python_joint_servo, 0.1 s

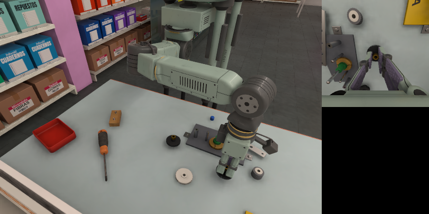R joints -5 105 -88 79 -76 95 -14, 641 415 53, 0 0 -100, 99 14 0, 15. Torso joints 598. Base. Camera 1002 440 520, -64 -45 -63, -57 82 0
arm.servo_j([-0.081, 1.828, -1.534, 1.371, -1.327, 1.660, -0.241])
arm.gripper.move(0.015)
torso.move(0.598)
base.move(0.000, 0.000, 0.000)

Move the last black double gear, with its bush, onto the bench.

arm.servo_j([-0.077, 1.816, -1.543, 1.382, -1.338, 1.645, -0.236])
arm.gripper.move(0.010)
